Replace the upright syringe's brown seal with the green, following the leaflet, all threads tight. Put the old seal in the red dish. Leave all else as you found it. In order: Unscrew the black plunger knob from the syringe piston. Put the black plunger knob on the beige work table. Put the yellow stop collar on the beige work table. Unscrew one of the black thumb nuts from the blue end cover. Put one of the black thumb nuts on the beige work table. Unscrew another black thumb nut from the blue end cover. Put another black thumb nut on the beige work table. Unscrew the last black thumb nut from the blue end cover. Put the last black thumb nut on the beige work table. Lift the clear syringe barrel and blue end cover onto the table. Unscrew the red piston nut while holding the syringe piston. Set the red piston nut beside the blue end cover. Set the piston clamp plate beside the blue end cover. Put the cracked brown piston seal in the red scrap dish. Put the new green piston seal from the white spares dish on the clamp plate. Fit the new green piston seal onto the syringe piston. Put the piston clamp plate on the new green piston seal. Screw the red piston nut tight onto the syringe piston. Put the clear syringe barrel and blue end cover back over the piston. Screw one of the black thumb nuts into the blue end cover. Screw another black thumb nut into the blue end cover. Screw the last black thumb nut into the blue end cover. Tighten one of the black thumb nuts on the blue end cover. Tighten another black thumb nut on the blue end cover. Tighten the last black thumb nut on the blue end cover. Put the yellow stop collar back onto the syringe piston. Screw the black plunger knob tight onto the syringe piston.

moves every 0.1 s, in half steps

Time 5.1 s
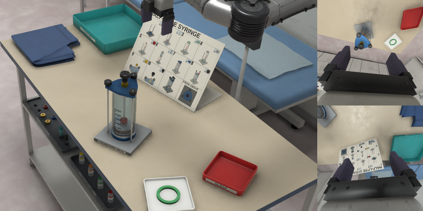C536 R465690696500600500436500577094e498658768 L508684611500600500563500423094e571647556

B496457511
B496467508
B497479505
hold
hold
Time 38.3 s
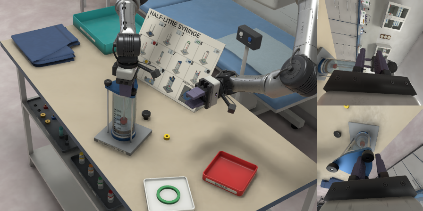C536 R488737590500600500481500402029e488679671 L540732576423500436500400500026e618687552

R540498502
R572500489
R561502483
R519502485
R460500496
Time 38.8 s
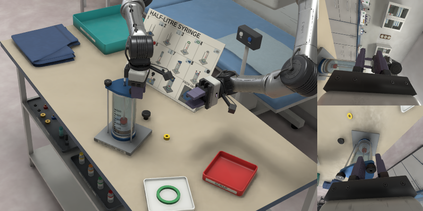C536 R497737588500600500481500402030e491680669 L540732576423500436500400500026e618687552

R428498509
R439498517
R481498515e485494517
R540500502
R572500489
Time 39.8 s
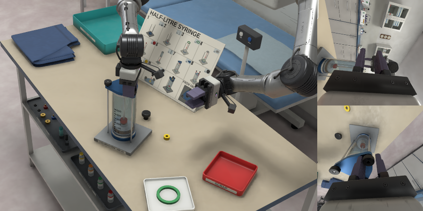C536 R491737589500600500481500402029e489679670 L540732576423500436500400500026e618687552

R481498515
R520500503
R536500490
R530500489
hold
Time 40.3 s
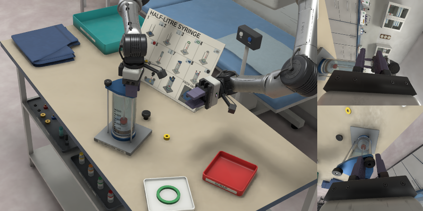C536 R493737589500600500481500402029e489679671 L540732576423500436500400500026e618687552

hold
R500500500500500500484
hold
R500500500
hold
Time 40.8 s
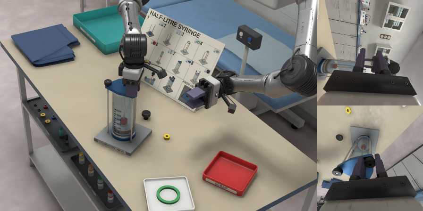C536 R493737589500600500481500402025e489680670 L540732576423500436500400500026e618687552

hold
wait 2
R500494500
R500488500
hold
hold
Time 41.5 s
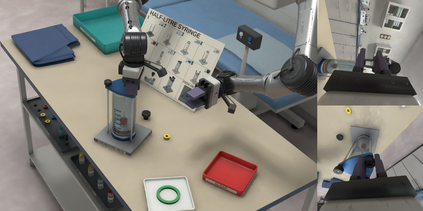C536 R493735589500600500481499402024e489679671 L540732576423500436500400500026e618687552

R500500500
hold
R500496500
R500488500
R502476504500502500500
R515460517500514500500
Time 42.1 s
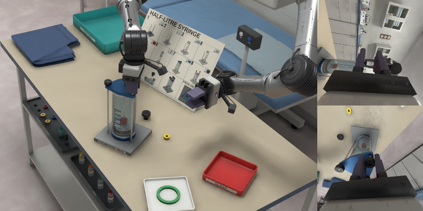C536 R493733590500600499480499402024e488678671 L540732576423500436500400500026e618687552

R530450537500526500500
R551464560500542500500e474506549
R565488577502556500500e480522559
R574506587502562498500
R576514585500562498500
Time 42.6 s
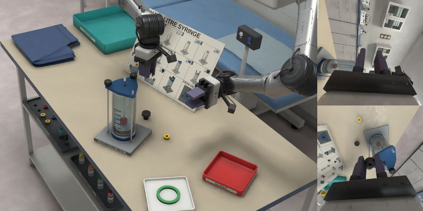C536 R504726603499600499448499414024e483682684 L540732576423500436500400500026e618687552

R569532581500558498500
R563554571502552498500
R546580554502538498500
R529598533500524500500
R513610517500512500500
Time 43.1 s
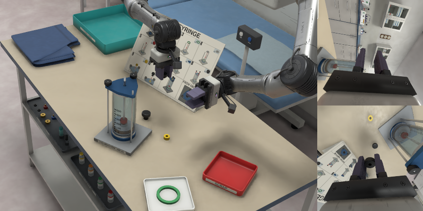C536 R520742621500600500416500446024e487696697 L540732576423500436500400500026e618687552

R506614506
R502612502
R500612500
R500612500
R500612500
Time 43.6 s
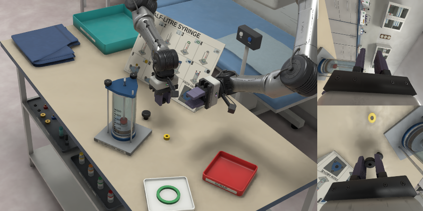C536 R520772622500600500415500447024e496706698 L540732576423500436500400500026e618687552

R500606498e535528484
R500598498e535524480
R500580498
R500562500500500500519
R498534500
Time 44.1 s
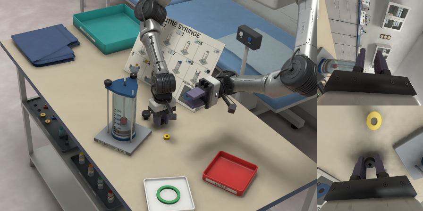C536 R520795622500600500415500447024e505712694 L540732576423500436500400500026e618687552

hold
hold
hold
hold
hold
hold
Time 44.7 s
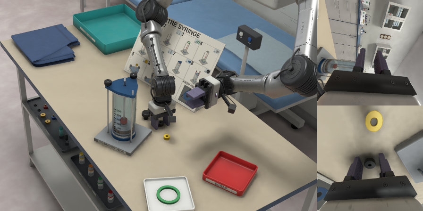C536 R520797622500600500415500447043e506713693 L540732576423500436500400500026e618687552

R500474500
R500446500
R498420500
R500410500500500500500
R502398500
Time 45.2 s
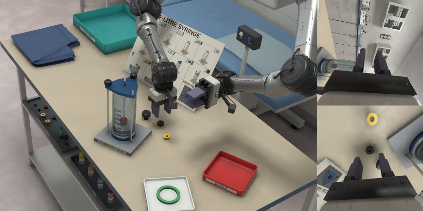C536 R520779622500600500415499447043e500709697 L540732576423500436500400500026e618687552

R502392500e458464510
R500388500
R500388500
R502390500
R500390498
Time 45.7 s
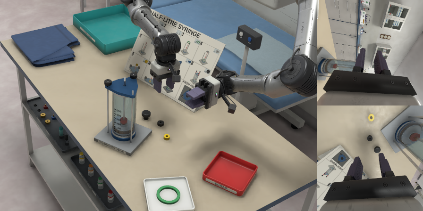C536 R521750622500600499415499447043e490700698 L540732576423500436500400500026e618687552

R490390494
R476394491
R451408480
R429430471
R410458464
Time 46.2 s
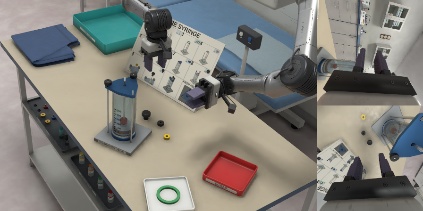C536 R511728618500600500415500447043e483689695 L540732576423500436500400500026e618687552

R402480460
R398494458
R396498458
R396500458
R400502458
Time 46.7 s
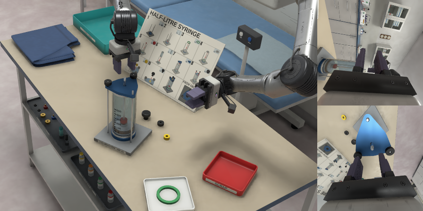C536 R485725607500600500415500447043e480681689 L540732576423500436500400500026e618687552

R416502466
R441502476
R469502487
R490502494
hold
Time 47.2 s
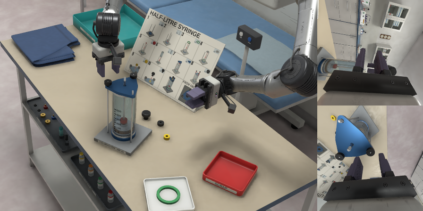C536 R471726602500600500415500447043e481677683 L540732576423500436500400500026e618687552

hold
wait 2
R498510500
R498522498
R500536498
R500544498
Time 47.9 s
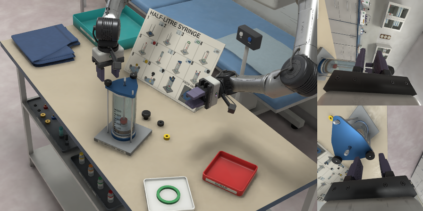C536 R471731601500600500415500447043e482679683 L540732576423500436500400500026e618687552

R500544500e508510496
R500536500
R498520500
hold
hold
R500498500500500500469
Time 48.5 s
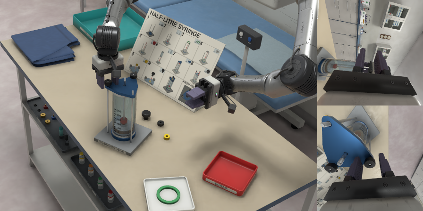C536 R471738601500600500415500447043e483681682 L540732576423500436500400500026e618687552

hold
hold
hold
hold
hold
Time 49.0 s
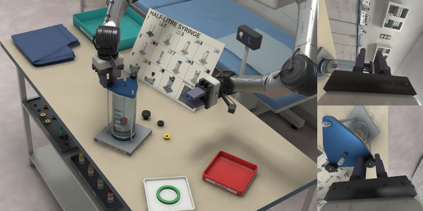C536 R471737601500600500415500447025e483681682 L540732576423500436500400500026e618687552

hold
hold
R500500498500454500500
R500500498500410500500
R500500500500388500500
R500500500500394500510
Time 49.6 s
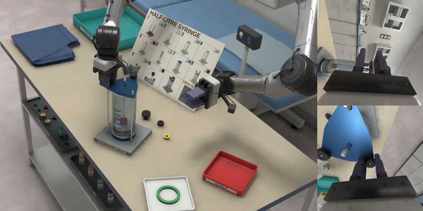C536 R471737601500600500452500412025e482679682 L540732576423500436500400500026e618687552

R500500500500432500504
R504500500500474500500
R520500499
R536500498
R528500493
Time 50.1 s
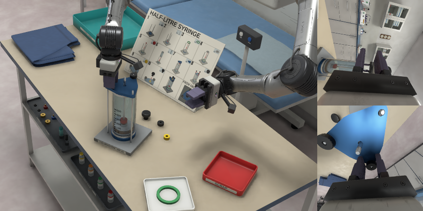C536 R473737601500600500480500402029e482679682 L540732576423500436500400500026e618687552

R504500490
R460500500
R428498511
R441498517
R483498515
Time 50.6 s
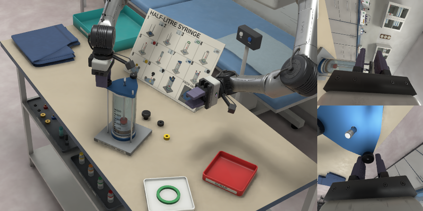C536 R466737602500600500480500402029e482678681 L540732576423500436500400500026e618687552

R540502502e495502512
R572502489
R559502483
R519502485
R462500498
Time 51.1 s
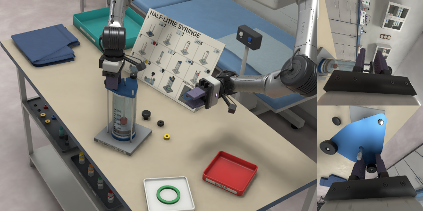C536 R476737600500600500480500402029e482679681 L540732576423500436500400500026e618687552

R426498511
R439498519
R483498515
R540500502
R574500489
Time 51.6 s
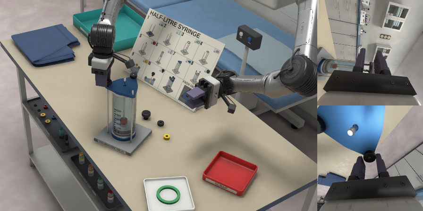C536 R468737602500600499480499402030e481678683 L539732576423500436500400500026e618687552

R559500483
R519502485
R462500498
R428498511
R441498519
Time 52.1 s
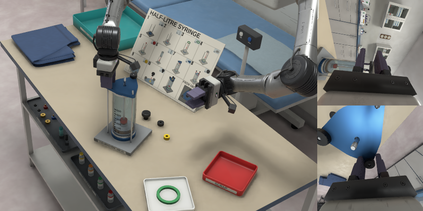C536 R469737601500600500480500402029e482678681 L540732576423500436500400500026e618687552

R483498515
R538500502
R572502489
R561502483
R519502485
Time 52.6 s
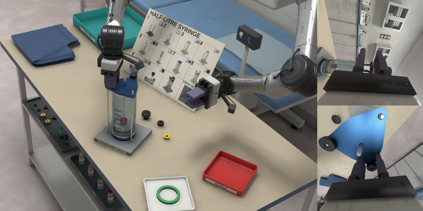C536 R476737601500600500480499402029e482679682 L540732576423500436500400500026e618687552

R462500498
R426498511
R441498519
R483498515e489492516
R540500502
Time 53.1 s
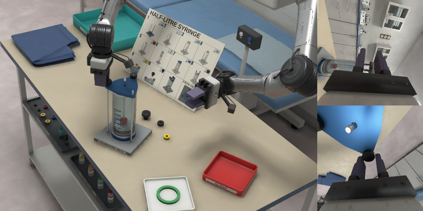C536 R466737603500600500480500402029e481677682 L540732576423500436500400500026e618687552

R572500489
R561502483
R519502485
R462500498
R426498511
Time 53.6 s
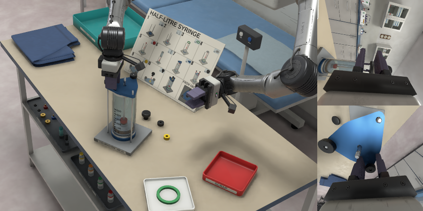C536 R473737600500600500480500402029e482678681 L540732576423500436500400500026e618687552

R439498519
R485498515
R542500502
R572502489
R555502484
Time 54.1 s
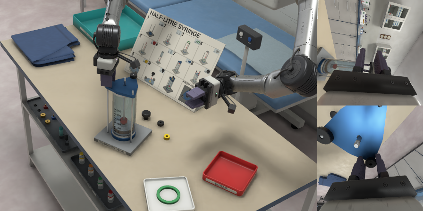C536 R473737602500600499480499402029e481679683 L540732576423500436500400500026e618687552

R515502485
R462500498
R428498511
R443498518
R483498515
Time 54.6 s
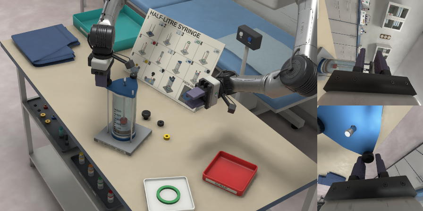C536 R466737602500600500480500402029e481677682 L540732576423500436500400500026e618687552

R520502503
R536502490
R528502491
R512500495
hold
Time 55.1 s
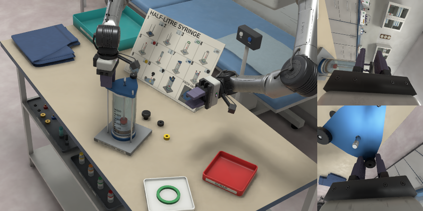C536 R471737602500600500480500402029e482678682 L540732576423500436500400500026e618687552

R500500500500500500484
hold
hold
hold
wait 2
R500498500
